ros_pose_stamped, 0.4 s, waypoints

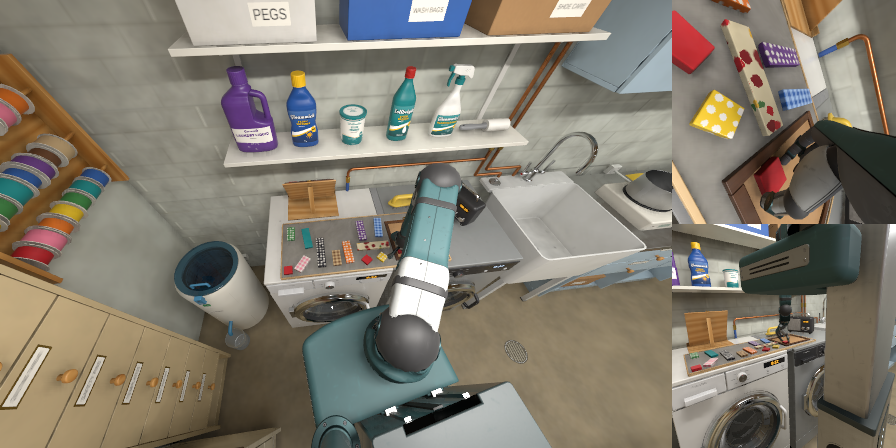R 465 -310 34, -17 -41 -90, 98 -1 -18, 27, tips 15 18 124, 15 76 125, 7 44 72. Base. Camera 12 152 958, 58 -17 -79, -28 -96 0
pose: {position: {x: 0.4646, y: -0.3099, z: 0.0345}, orientation: {x: 0.680, y: 0.698, z: -0.209, w: 0.085}}
gripper: {position: 0.0272}
thumb: {thumb_x: 0.0149, thumb_y: 0.0175, thumb_z: 0.1244}
index: {index_x: 0.0149, index_y: 0.0757, index_z: 0.1254}
middle: {middle_x: 0.0067, middle_y: 0.0437, middle_z: 0.0724}
base: {forward: 0.0000, left: 0.0000, turn_left: 0.000}

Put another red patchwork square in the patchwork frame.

pose: {position: {x: 0.4535, y: -0.3086, z: 0.0370}, orientation: {x: 0.644, y: 0.726, z: -0.234, w: 0.060}}
thumb: {thumb_x: 0.0150, thumb_y: 0.0173, thumb_z: 0.1244}
index: {index_x: 0.0150, index_y: 0.0758, index_z: 0.1254}
middle: {middle_x: 0.0057, middle_y: 0.0437, middle_z: 0.0738}
base: {forward: 0.0000, left: 0.0000, turn_left: -0.001}
